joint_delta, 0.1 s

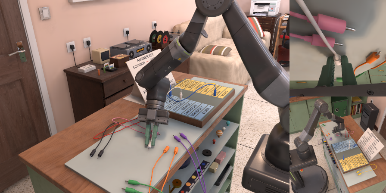R joints -14 47 86 47 63 55, 482 211 30, -24 61 -76, -93 -36 0, 12. Torso joints 464. Base. Camera 38 799 562, 56 -71 -43, -80 -60 -4

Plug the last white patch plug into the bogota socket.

R500496499498504505488 B500500500
